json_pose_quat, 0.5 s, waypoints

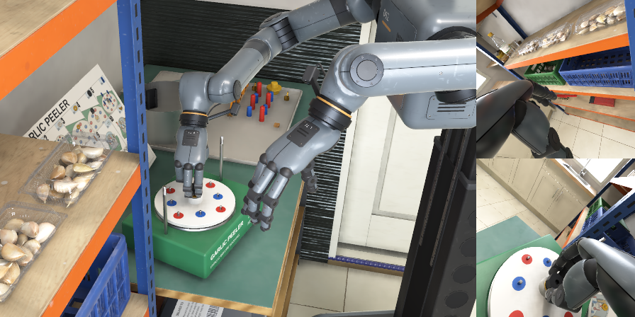R 541 33 127, -1 -1 -100, 23 97 -1, 21, tips 15 28 123, 25 64 124, 6 67 125, -13 40 61. L 428 432 384, 0 -1 -100, -87 -50 1, 96, tips 17 13 122, 29 -106 123, 6 -107 125, -18 -107 121. Base. Camera 593 1201 958, -10 -83 -54, -99 10 3
{"right": {"position": [0.541, 0.033, 0.127], "rotation": [0.002, -0.117, -0.993, 0.007], "gripper": 0.021, "thumb": [0.015, 0.028, 0.123], "index": [0.025, 0.064, 0.124], "middle": [0.006, 0.067, 0.125], "ring": [-0.013, 0.040, 0.061]}, "left": {"position": [0.428, 0.432, 0.384], "rotation": [0.004, 0.866, -0.500, 0.000], "gripper": 0.096, "thumb": [0.017, 0.013, 0.122], "index": [0.029, -0.106, 0.123], "middle": [0.006, -0.107, 0.125], "ring": [-0.018, -0.107, 0.121]}, "base": [0.000, 0.000, 0.000]}

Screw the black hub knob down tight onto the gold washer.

{"right": {"position": [0.544, 0.032, 0.128], "rotation": [0.001, -0.600, -0.800, 0.000], "gripper": 0.006, "thumb": [0.023, 0.062, 0.109], "index": [0.024, 0.047, 0.118], "middle": [0.006, 0.049, 0.116], "ring": [-0.013, 0.041, 0.058]}, "left": {"position": [0.428, 0.430, 0.385], "rotation": [0.003, 0.866, -0.500, -0.001]}, "base": [0.000, 0.000, 0.001]}
